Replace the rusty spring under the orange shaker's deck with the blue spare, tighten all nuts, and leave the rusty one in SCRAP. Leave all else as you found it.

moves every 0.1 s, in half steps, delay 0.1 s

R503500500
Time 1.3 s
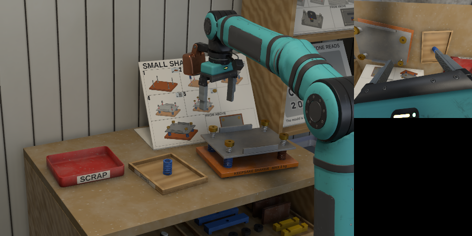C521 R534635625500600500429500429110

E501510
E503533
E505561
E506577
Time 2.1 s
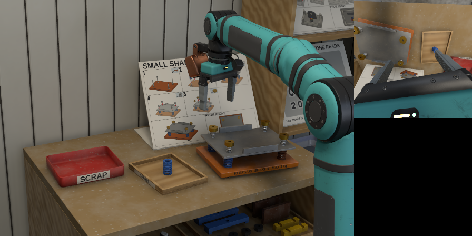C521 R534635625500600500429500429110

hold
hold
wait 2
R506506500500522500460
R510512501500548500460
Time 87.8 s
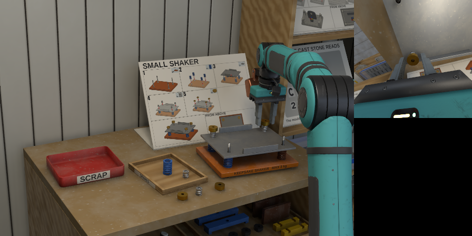C521 R579667671500600500403500475041

R502500500500638500500
R502500500500638500500
R502502501500640500500
R504502500500640500500
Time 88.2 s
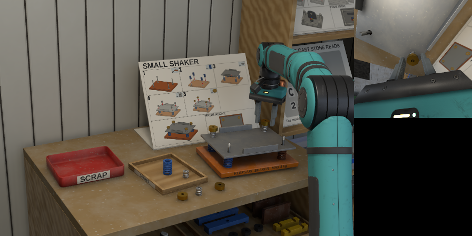C521 R579667671500600500416500554041

R503502500500638500500
R503500500500638500500
R503500499500638500500
R502500499500638500500
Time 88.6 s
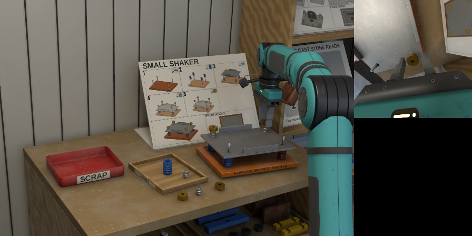C521 R579667671500600500482500598041

R504500500500638500500
R502500500500638500500
R503500501498638501500
R503502501498638501500
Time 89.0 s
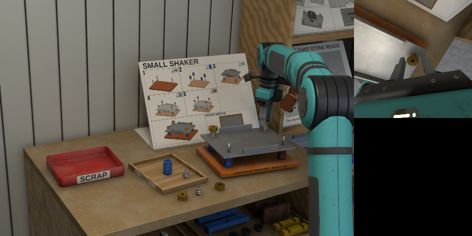C521 R579667671500600501559499581041

R503502500499618501500
R503502500500576500500
R503500499500512500460
R502500501500444500500
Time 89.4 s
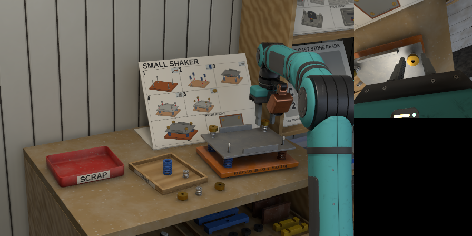C521 R579667671500600500595500531039

R504500501500396500500
R502500501500370500500
R503500499500362500500
R503500500500360500500
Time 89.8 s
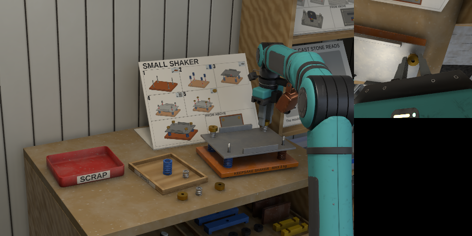C521 R579667671500600500563500577027

R503500501500360500500
R503500501500362500500
R504500501500362500500
R504500500500362500500
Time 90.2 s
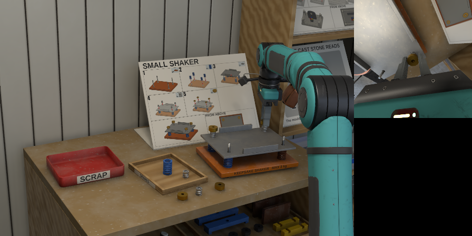C521 R579667671500600500487500599027

R504500501500362500500
R504500502500362500500
R503500502500362500500
R504500502500362500500
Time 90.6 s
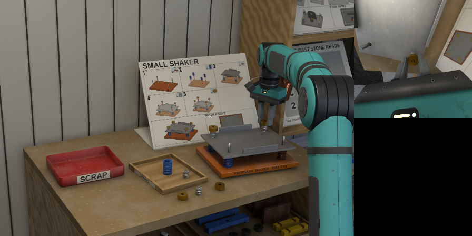C521 R579666671500600500419500558027

R503500501500362500500
R503500501500362500500
R502500502500360500500
R502500502500360500500
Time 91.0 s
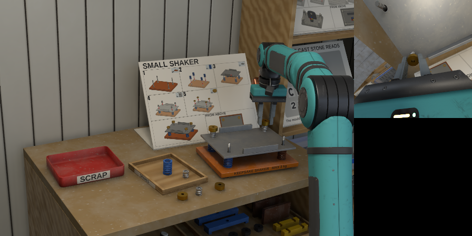C521 R579666671500600500402500481027

R503500503500360500500
R504500502500362500500
R503500503500362500500
R501500502502362499500
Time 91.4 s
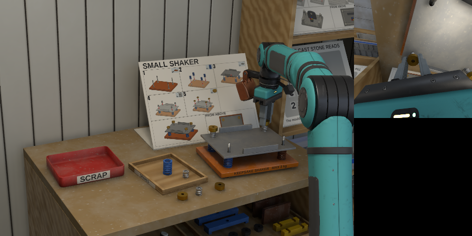C521 R579666671500600500447500415027

R503500501502362499500
R502500501502362499500
R502500502500362500500
R502500500500362500500
